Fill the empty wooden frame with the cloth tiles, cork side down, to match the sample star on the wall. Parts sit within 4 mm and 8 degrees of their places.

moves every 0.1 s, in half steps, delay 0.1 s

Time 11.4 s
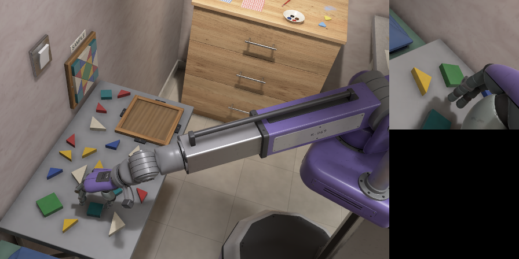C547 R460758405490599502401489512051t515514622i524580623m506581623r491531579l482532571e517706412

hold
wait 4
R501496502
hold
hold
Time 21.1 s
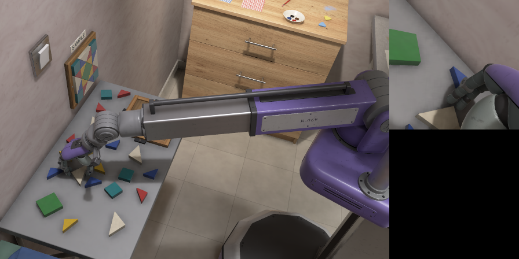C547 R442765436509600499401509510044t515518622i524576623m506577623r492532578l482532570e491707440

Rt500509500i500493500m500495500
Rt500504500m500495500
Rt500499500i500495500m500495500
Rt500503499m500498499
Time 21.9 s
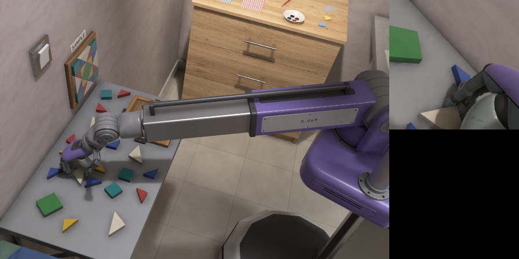C547 R442766436509600499401509510028t515526621i524568623m506570622r492531576l482532567e491709440

Ri498487497r500499496l502500496
Rm500490497r500499496l501499496
Rt503520494r500499496l501499496
Rr500499496l500499496
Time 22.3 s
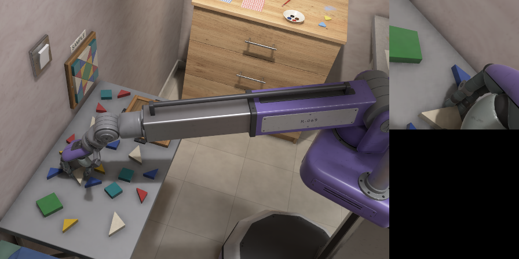C547 R442766436509600499401509510027t515526621i524567623m505569622r492530572l484531562e491709440

R502490499
R502474499r500499496l500500498
R506458505501508502500r500499496l500501498
R514452513501522502500
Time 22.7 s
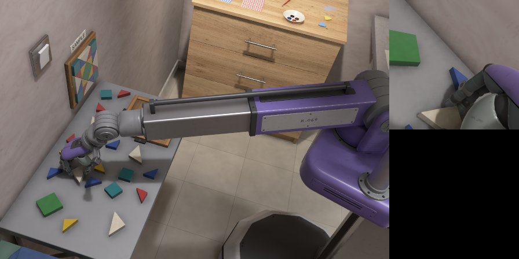C547 R442764436509600499401509510027t515526621i524567623m506569622r492529568l483530559e491707440

R523460522500532500500r500500496
R532478532500538500500
R539492541500540500500
R544498545502540499500
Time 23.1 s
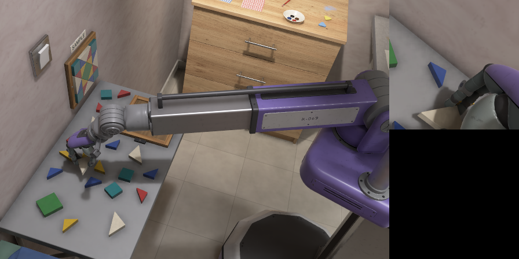C547 R447757441508600497406508533027t515526621i524567623m506569622r492528565l483531557e495701439

R545498547502540499500
R545498547500540500500
R545498547500540500500
R547498547502542499500
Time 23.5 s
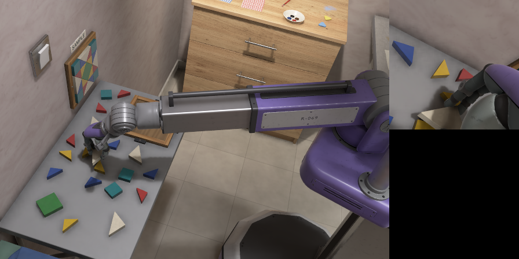C547 R455757449506600495418508556027t515526621i524567623m506569622r492528565l483531557e502701442

R547498547502542499500
R547498547500540500500
R545498547500540500500
R547498547501540498500
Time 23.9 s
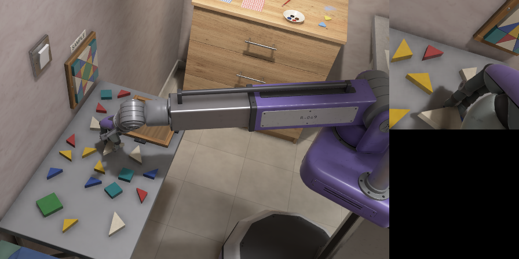C547 R465757460504600493440508580027t515526621i524567623m506569622r492528565l483531557e507701445

R547498547501542498500
R547498547500542500500
R545498547500540500500
R545496547502540499500
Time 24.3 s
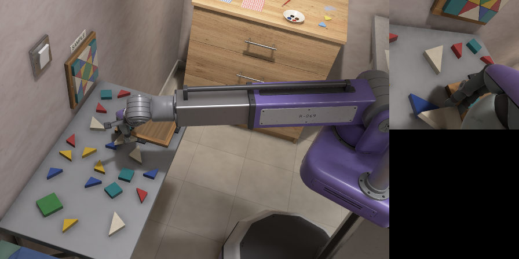C547 R475757470502600492467508594027t515526621i524567623m506569622r492528565l483531557e511701449

R546498549502540499500
R547498547499542498500
R544498543499540498500
R539498541500540500500
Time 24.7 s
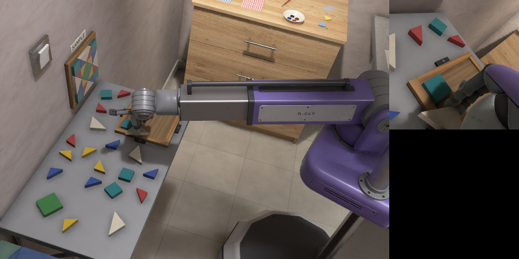C547 R483757478500600492492508599027t515526621i524567623m506569622r492528565l483531557e514701455

R533502534502538499500
R526506526502536499500
R517508516500528500500t501520494i498487497
R509504508499514498500
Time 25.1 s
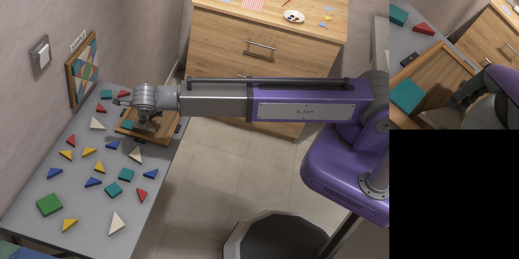C547 R490758486497600493522507597027t515526621i524567623m506569622r492528565l483531557e514701460

R502500501499504498500
hold
hold
R502508501502500501500
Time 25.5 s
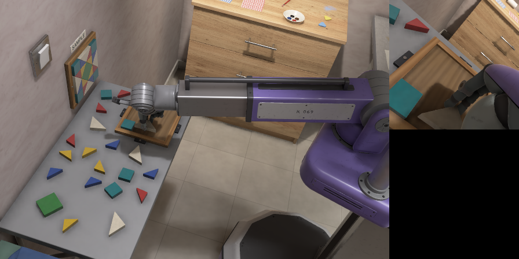C547 R490758486498600493526508596027t514526622i524567623m506569623r492528565l483531557e513702461

R502518499503502503500
R502520499501502504500
R502514501
R502510501
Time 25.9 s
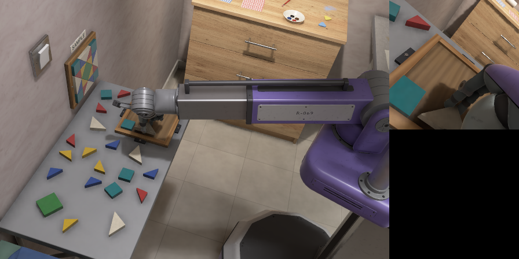C547 R490762486496600494527507596027t514526622i524567623m506569623r492528565l483531557e513705460

R502508499
R497506497
R492502494t503515496i498490498m501493498
R493500496t501505499i499497500m500498500r500500499
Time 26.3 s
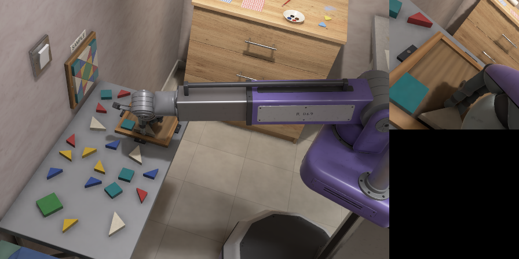C547 R489764486496600494527507596027t514526622i524567623m506569623r492528565l483531557e513707460

Rt500499500i500501500m500501500r500500501
Rr499500500
Rm500501500r500500499
Rt500499500i500501500m500501500r500500499
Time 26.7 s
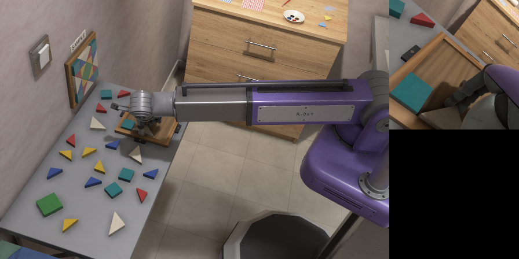C547 R489764485496600494527507596031t514524622i524569623m506571623r492528565l483531557e512707460

Rt500497500i500503500m500503500
Rt500494500i500508500m500506500r500500503l500500503
Rt500496500m500506500r499501505l499500505
Rt501498500i500504500m501503500r499501505l499501510
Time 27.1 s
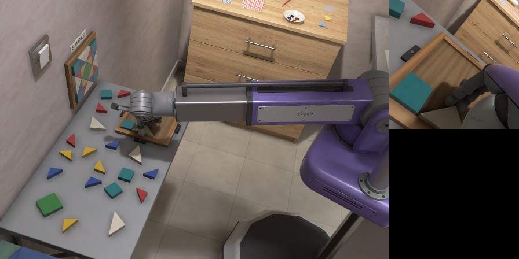C547 R489764485496600494527507596039t514521622i524574623m506575623r492528567l483531558e512707460

Rm501500500l500501506
R502490501r500501503
R502474501m500499500r500501503l500501502
R500460492t500497500i500502500m500502500r500501503l500501502
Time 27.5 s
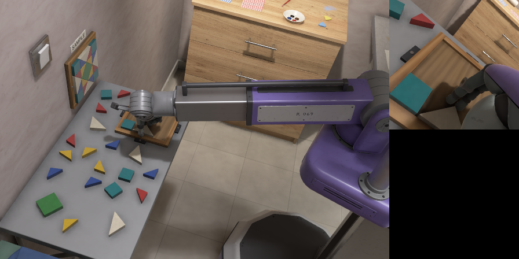C547 R489763485496600494527507596042t515520622i524576623m507576623r492530572l482531565e512707460

R497452476t500495500i500504500m500505500r500501503l500501502
R493462454r500501503l500501502
R487480433r500501503l500500504
R482494416499500498500
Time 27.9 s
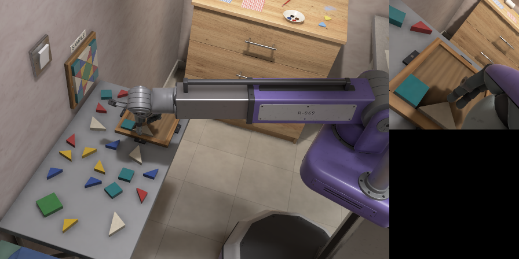C547 R487755479496600494527507596050t515515622i524580623m507581623r492531576l482533567e511700455

R481498406
R482498401498498499500
R482500401
R481506406496500499500
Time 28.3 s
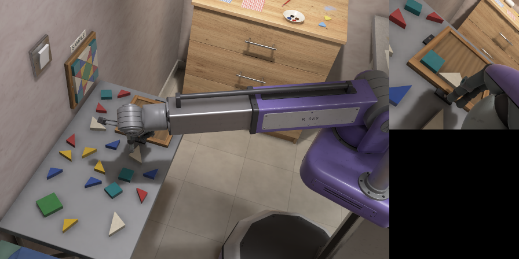C547 R483755461497600494527507596051t515515622i524580623m507581623r492532578l482532570e506699439

R483510411
R486512429498498499500
R491512448
R495508470
